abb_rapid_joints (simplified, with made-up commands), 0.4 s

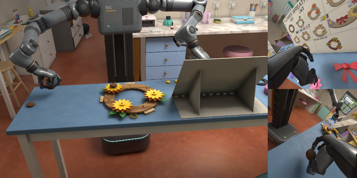R joints 21 74 -23 87 113 -86 -90, 480 -414 47, 0 -1 -100, -12 99 -1, 18, tips 17 23 107, 26 69 109, 6 45 63, -14 42 56. L joints 22 90 -46 125 36 -68 94, 525 378 86, 0 0 -100, -82 -58 0, 12, tips 17 -26 107, 26 -66 109, 6 -43 75, -13 -41 67. Torso joints 611. Base. Camera 1541 -133 603, -86 13 -49, 16 99 -2
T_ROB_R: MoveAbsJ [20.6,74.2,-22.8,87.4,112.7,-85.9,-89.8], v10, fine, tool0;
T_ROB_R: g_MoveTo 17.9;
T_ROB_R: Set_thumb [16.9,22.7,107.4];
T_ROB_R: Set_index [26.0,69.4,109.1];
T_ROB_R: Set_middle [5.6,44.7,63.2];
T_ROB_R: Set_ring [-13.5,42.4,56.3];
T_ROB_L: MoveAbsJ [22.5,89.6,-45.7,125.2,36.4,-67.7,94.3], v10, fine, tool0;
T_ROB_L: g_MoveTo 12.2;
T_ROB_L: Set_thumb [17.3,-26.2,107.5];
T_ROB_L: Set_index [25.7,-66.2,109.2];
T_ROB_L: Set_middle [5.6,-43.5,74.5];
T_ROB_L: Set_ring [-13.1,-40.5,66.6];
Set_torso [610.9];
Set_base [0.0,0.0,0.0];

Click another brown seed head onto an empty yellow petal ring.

T_ROB_R: MoveAbsJ [26.9,68.3,-25.9,92.7,106.2,-77.1,-69.7], v300, fine, tool0;
T_ROB_R: g_MoveTo 2.7;
T_ROB_R: Set_thumb [18.2,29.1,105.4];
T_ROB_R: Set_index [25.0,61.5,106.3];
T_ROB_R: Set_middle [5.6,44.8,63.2];
T_ROB_R: Set_ring [-13.4,42.4,56.2];
T_ROB_L: MoveAbsJ [22.5,89.7,-45.6,125.2,36.5,-67.7,94.3], v10, fine, tool0;
T_ROB_L: g_MoveTo 12.3;
T_ROB_L: Set_thumb [17.1,-26.4,106.8];
T_ROB_L: Set_index [25.8,-66.3,109.3];
T_ROB_L: Set_middle [5.6,-43.7,73.7];
T_ROB_L: Set_ring [-13.2,-40.5,66.7];
